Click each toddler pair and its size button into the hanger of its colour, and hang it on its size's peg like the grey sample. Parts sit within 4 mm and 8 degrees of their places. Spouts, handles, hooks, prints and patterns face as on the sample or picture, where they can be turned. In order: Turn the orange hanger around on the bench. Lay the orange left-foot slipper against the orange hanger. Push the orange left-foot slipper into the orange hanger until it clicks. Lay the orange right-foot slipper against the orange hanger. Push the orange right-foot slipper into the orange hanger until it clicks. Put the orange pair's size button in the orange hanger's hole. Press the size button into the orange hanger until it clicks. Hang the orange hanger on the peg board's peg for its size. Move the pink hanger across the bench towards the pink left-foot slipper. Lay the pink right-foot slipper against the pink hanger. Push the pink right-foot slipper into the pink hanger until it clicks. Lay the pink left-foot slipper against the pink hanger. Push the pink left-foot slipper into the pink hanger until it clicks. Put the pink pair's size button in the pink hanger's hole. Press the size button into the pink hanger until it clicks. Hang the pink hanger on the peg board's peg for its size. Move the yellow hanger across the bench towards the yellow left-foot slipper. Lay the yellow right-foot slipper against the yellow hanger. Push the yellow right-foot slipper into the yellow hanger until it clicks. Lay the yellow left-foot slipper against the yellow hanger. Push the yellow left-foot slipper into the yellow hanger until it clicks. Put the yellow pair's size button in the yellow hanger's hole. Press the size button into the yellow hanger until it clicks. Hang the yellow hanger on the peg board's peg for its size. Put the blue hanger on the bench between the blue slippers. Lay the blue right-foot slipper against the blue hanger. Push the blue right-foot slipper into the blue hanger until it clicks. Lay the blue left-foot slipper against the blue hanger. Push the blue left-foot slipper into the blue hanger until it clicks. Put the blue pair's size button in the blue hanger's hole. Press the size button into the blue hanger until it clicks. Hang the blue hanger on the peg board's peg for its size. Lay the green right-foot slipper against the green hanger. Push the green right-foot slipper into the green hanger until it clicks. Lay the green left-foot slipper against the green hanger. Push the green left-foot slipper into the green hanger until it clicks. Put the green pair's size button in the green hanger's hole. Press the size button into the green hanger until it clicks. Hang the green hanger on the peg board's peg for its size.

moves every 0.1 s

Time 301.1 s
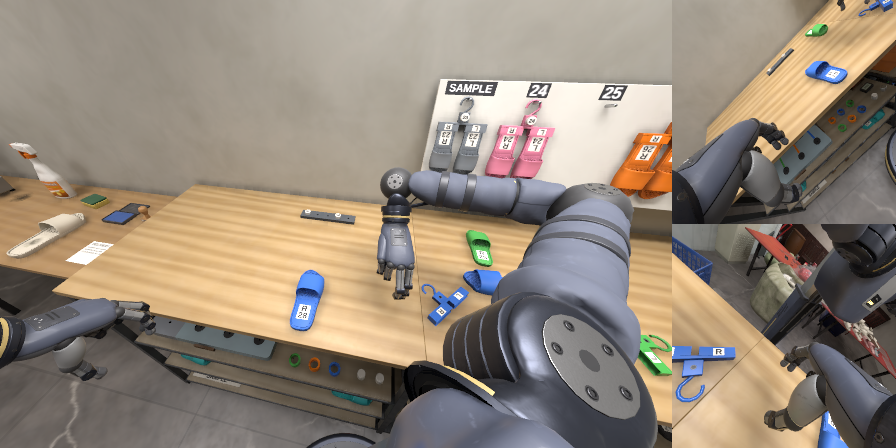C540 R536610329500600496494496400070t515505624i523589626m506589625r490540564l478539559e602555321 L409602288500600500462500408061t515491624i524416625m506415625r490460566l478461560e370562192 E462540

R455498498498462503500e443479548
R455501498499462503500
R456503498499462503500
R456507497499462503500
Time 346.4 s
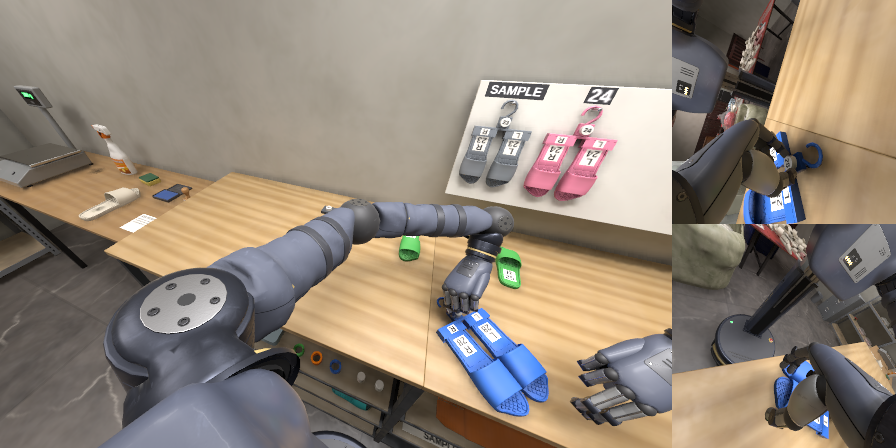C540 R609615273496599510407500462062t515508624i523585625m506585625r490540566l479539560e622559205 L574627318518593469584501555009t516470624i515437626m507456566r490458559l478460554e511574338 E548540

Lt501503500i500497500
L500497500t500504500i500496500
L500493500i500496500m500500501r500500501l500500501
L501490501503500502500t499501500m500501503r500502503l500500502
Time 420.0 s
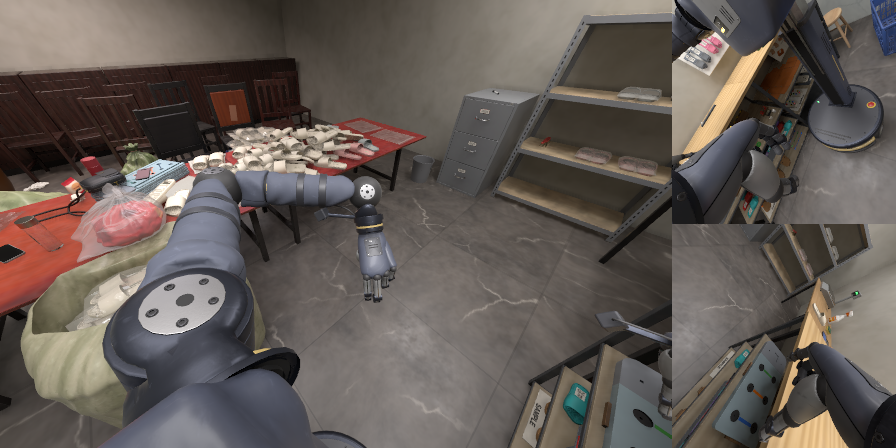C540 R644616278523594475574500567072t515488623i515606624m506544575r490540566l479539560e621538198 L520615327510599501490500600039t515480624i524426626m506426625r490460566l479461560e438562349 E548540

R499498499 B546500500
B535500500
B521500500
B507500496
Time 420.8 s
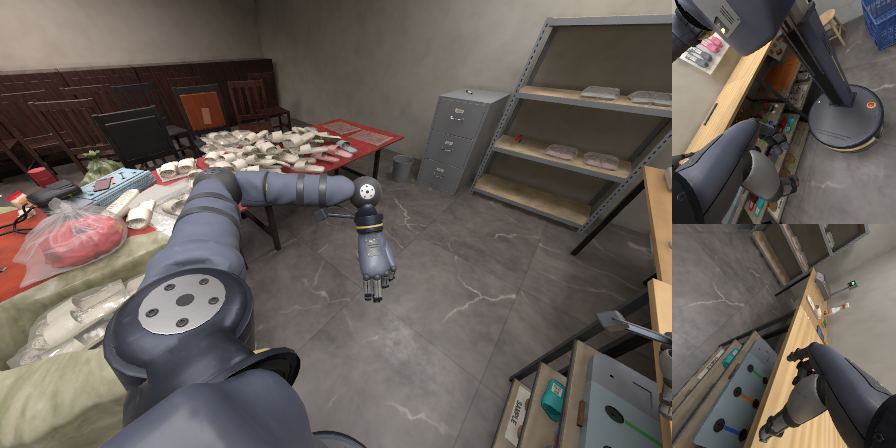C540 R644615278523594475574500567072t515488623i515606624m506544575r490540566l479539560e622538199 L520615327510599501490500600039t515480624i524426626m506426625r490460566l479461560e439562350 E548540

L503500500 B500500442
B500500450
B500500465
B500500483
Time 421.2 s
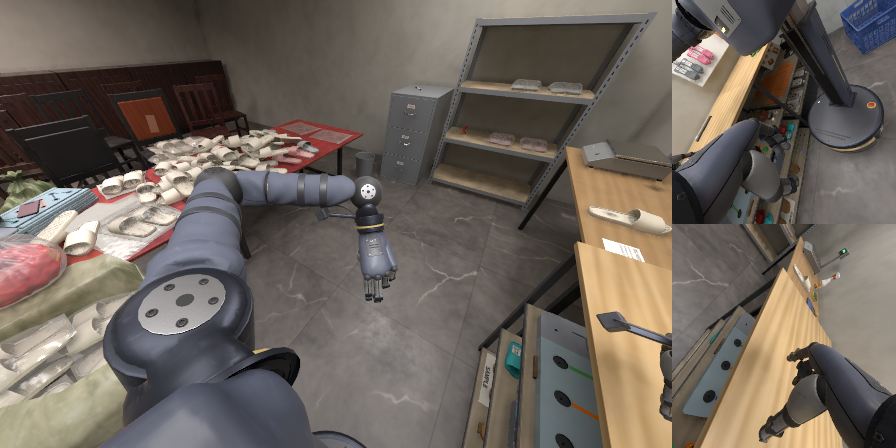C540 R644615278523594475574500567072t515488623i515606624m506544575r490540566l479539560e621538199 L520615327510599501490500600039t515480624i524426626m506426625r490460566l479461560e439562350 E548540

R499500502 L498500501
R499500503
hold
hold
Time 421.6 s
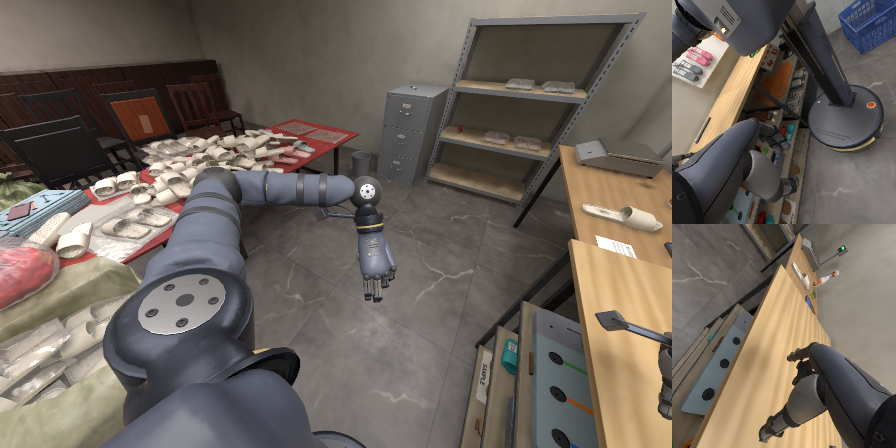C540 R644615278523594475574500567072t515488623i515606624m506544575r490540566l479539560e621538199 L520615327510599501490500600039t515480624i524426626m506426625r490460566l479461560e439562349 E548540

hold
hold
hold
hold
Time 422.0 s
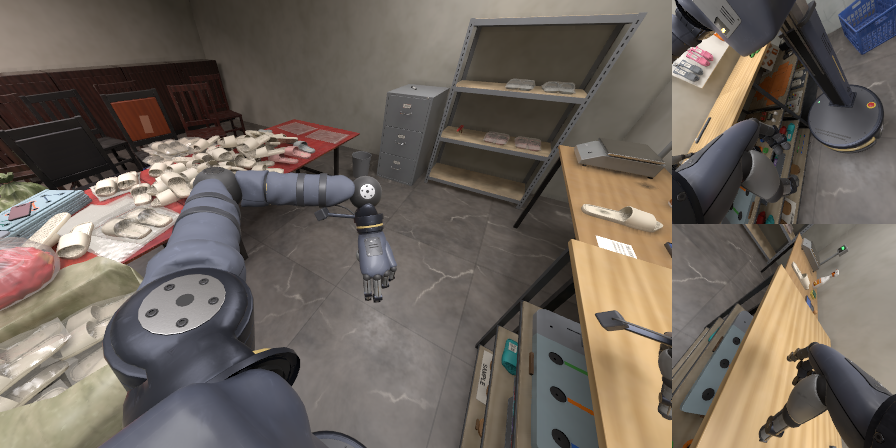C540 R644615278523594475574500567072t515488623i515606624m506544575r490540566l479539560e621538199 L520615327510599501490500600039t515480624i524426626m506426625r490460566l479461560e439562349 E548540

E488500
E464500
E432500
E400500
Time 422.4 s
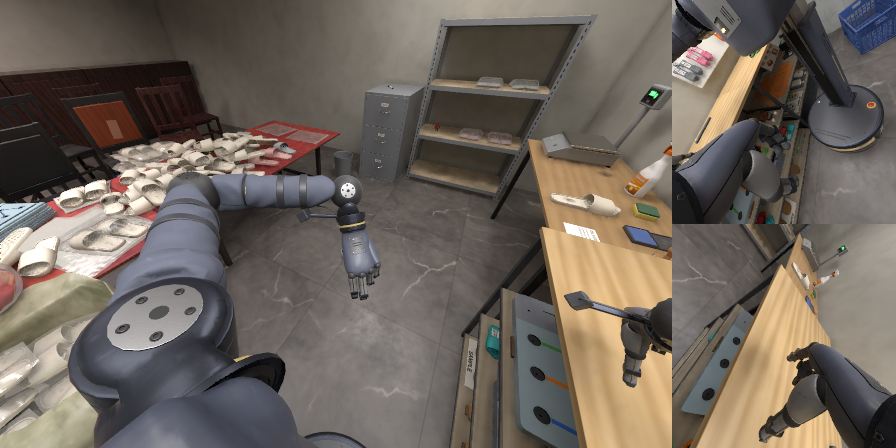C540 R636615296526594478565500576072t515488623i515606624m506544575r490540566l479539560e624538214 L507615329510599502478500598039t515480624i524426626m506426625r490460566l479461560e424562341 E541540

E373500
E356500
E351500
E357500
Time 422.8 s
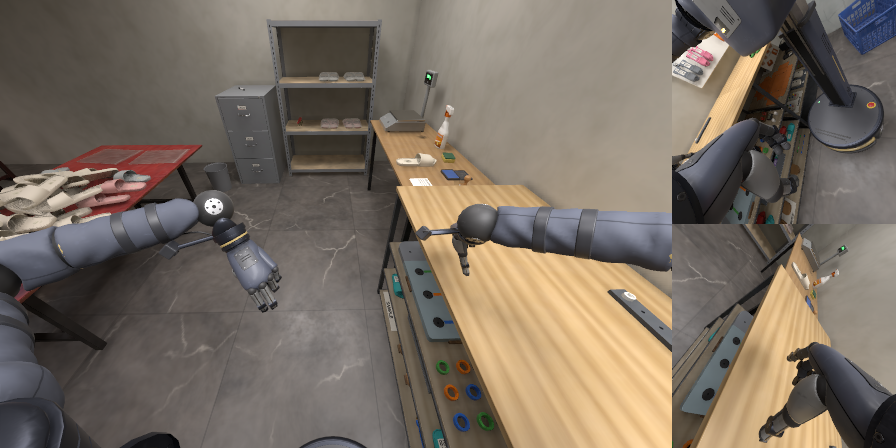C540 R587615353533594493521500598072t515488623i515606624m506544575r490540566l479539560e614538275 L457615320508599507434500575039t515480624i524426626m506426625r490460566l479461560e378562291 E512540

E375500
E402500
E437500
hold
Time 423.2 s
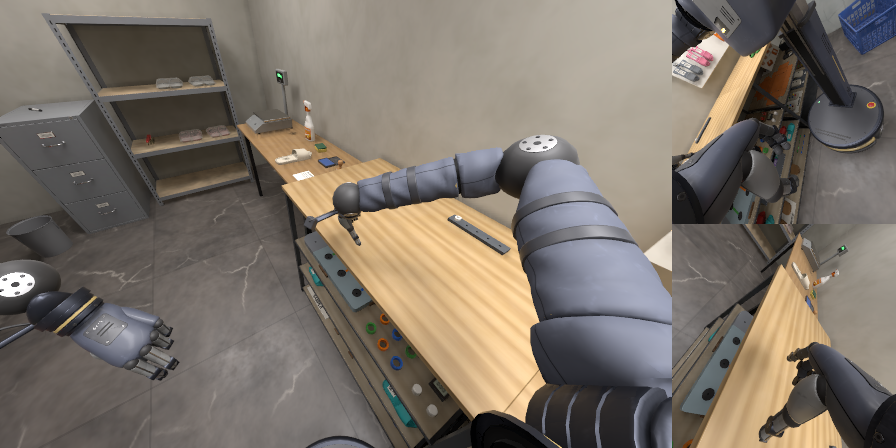C540 R507615379532594512467500594072t515488623i515606624m506544575r490540566l479539560e572538328 L414615284503599510404500529039t515480624i524426626m506426625r490460566l479461560e363562217 E481540

hold
hold
hold
hold
hold
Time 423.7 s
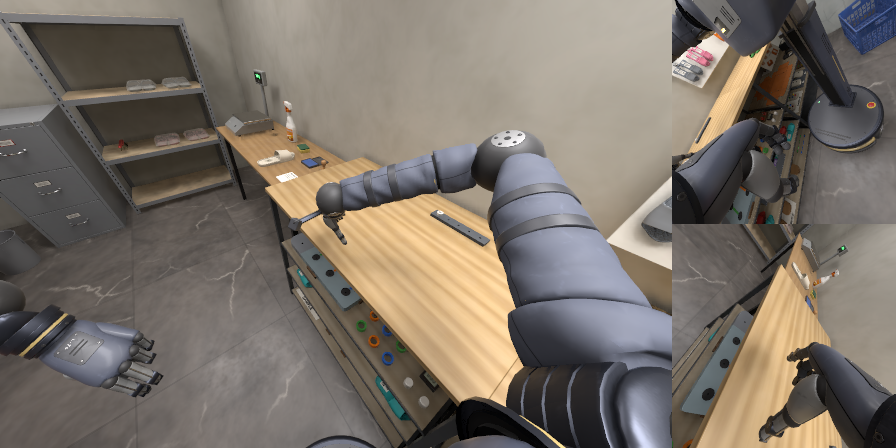C540 R500615380532594513462500593072t515488623i515606624m506544575r490540566l479539560e567538331 L412615280502599510403500525039t515480624i524426626m506426625r490460566l479461560e363562211 E478540

R509498503t500501501i500498501
R519496507t500509501i500490502
R530494512t500512501i500488502
R539493516t500513501i500488501e530498490
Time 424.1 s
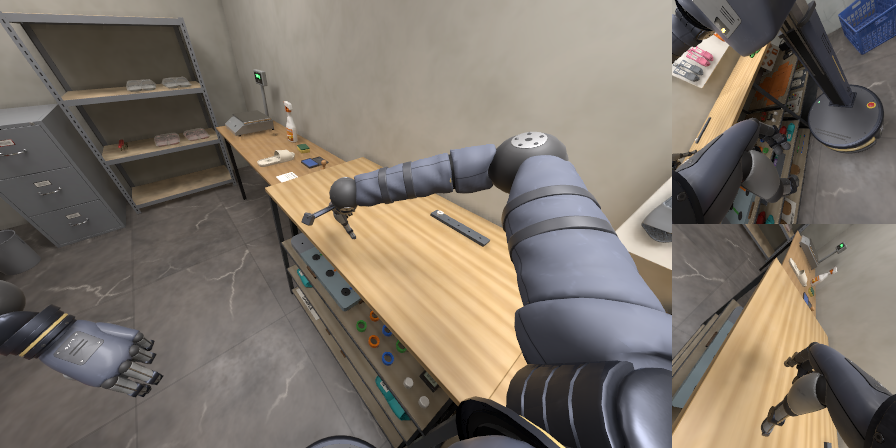C540 R508614383532594513462500593060t515494624i515595627m506544575r490540566l479539560e574538329 L412615280503599510403500525039t515480624i524426626m506426625r490460566l479461560e364562211 E478540

R547491519e535499487
R552490521500501500500i500498498e540505484
R555489522t500503498i500495498e541511482
R556491522t500508499i500491499e536511482
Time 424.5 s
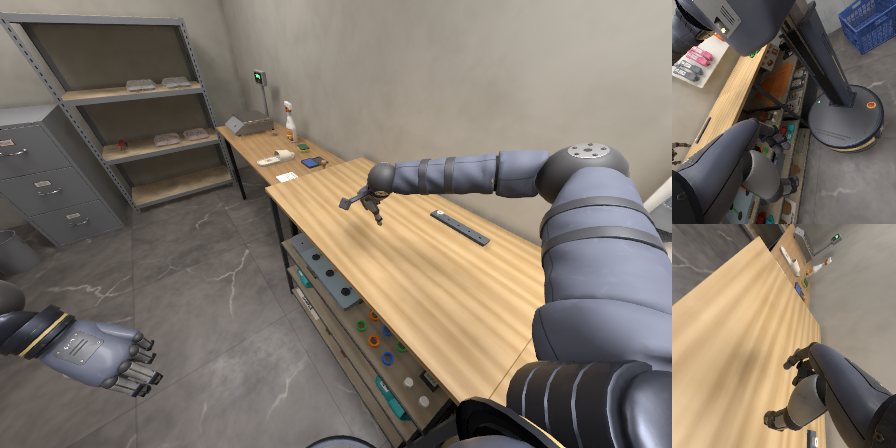C540 R533609393532594513463500593045t515505624i515586625m506544575r490540566l479539560e590540323 L412615280503599510403500525039t515480624i524426626m506426625r490460566l479461560e363562211 E478540

R557494523t500510500i500489500e530506482
R556496523500501500500t500511500i500487500
R555501522t500511500i500488500
R556507522t500509500i500495500
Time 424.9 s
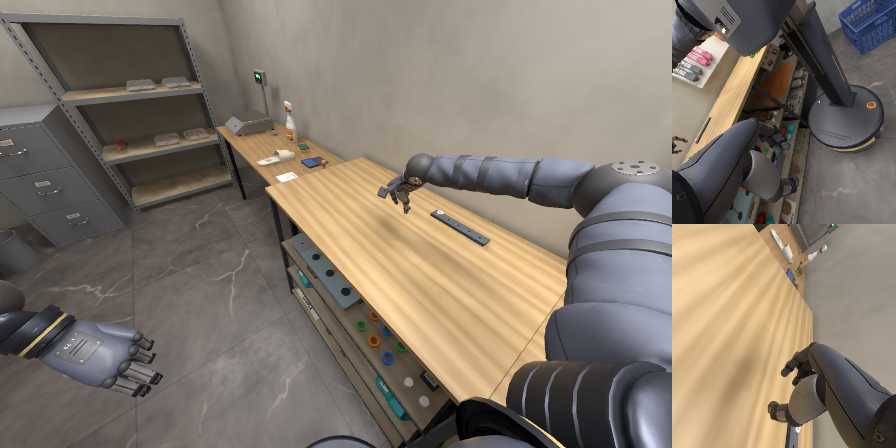C540 R557609402532594512464500593024t515518624i515571625m506544575r490540566l479539560e602543316 L412615280503599510403500525039t515480624i524426626m506426625r490460566l479461560e363562211 E478540

R556511522t500501500e512509492
R555513522t500502499i500494499m500500499r500500499l500500499e507505495
R554514522501501500500t500502500i500498500m500500499r499500500l500501500
R552513521t500504500m501500500r499500500l501500500
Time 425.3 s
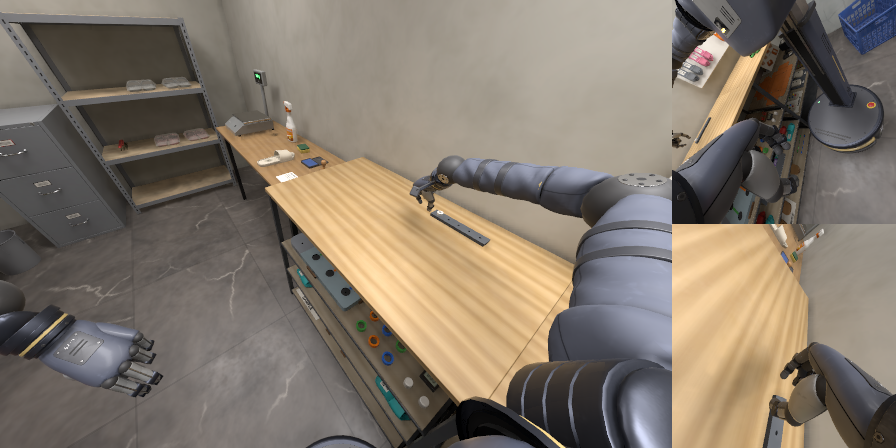C540 R582614412532594512465500594020t515522624i516569625m506543574r490540566l479539559e605547313 L412615280502599510403500525039t515480624i524426626m506426625r490460566l479461560e363562211 E478540

R546512519t500503500i500498500m500500501
R538509516t501508499i501492499m500500498r500501498l500500498
R528507511t500502500i500498500m499500500r501500500l500501500
R518504507t499499500i499503500l500500501
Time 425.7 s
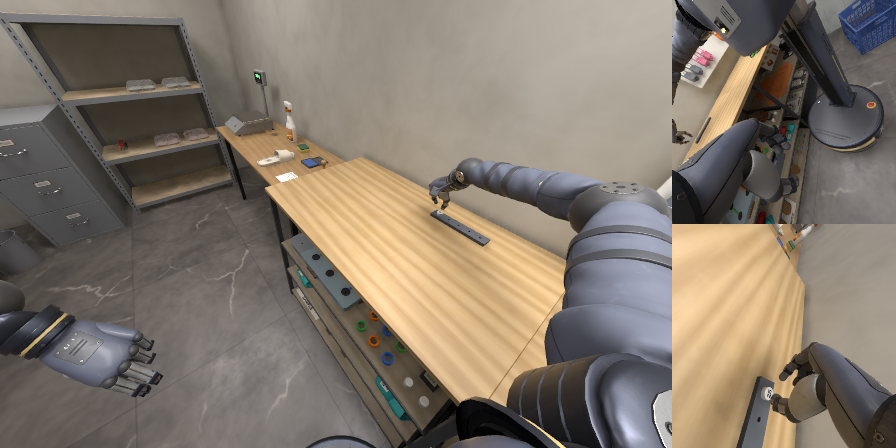C540 R595618418531594512465500594012t516527624i516564625m506543573r490540565l479539558e604551314 L412615280502599510403500525039t515480624i524426626m506426625r490460566l479461560e363562211 E478540

R509502504t499497501r500500501
Rm500500501
hold
hold
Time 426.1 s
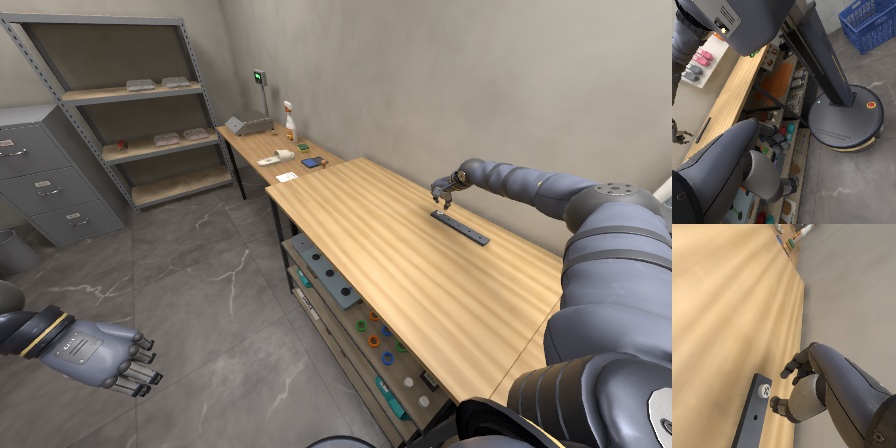C540 R598619419532594512465500594017t515524625i515569625m506543574r490540566l479539560e604552315 L412615280502599510403500525039t515480624i524426626m506426625r490460566l479461560e363562211 E478540

R501507499
R503514498
R504517499
R503516499
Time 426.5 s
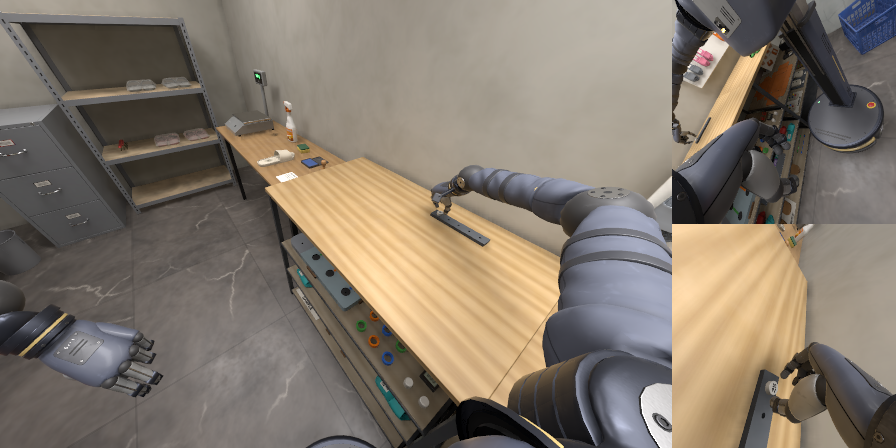C540 R599624418532594512465500594017t515524625i515569625m506543575r490540566l479539560e603554315 L412615280502599510403500525039t515480624i524426626m506426625r490460566l479461560e363562211 E478540

R501512500
R501508500
R500504500
hold
R500501500
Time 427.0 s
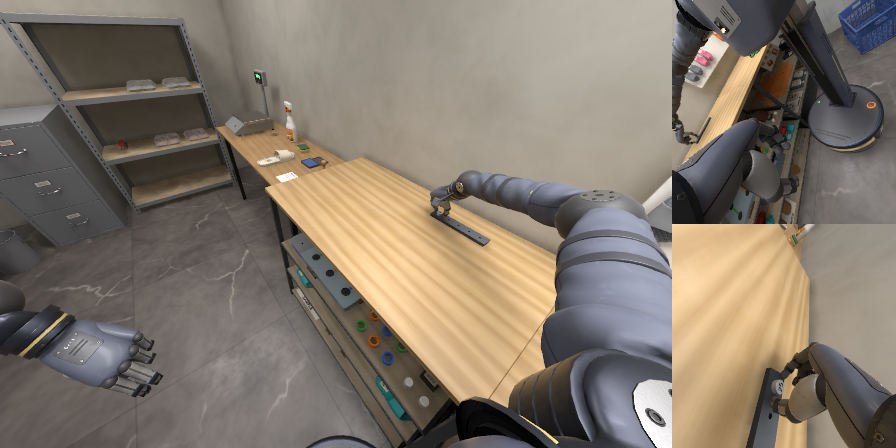C540 R599627418532594512465500594017t514524625i515569625m506543575r490540566l479539560e603556316 L412615280502599510403500525039t515480624i524426626m506426625r490460566l479461560e363562211 E478540

hold
Rt501506499i500497500
Rt501507500
Ri500496501
Rt501505500i500496500
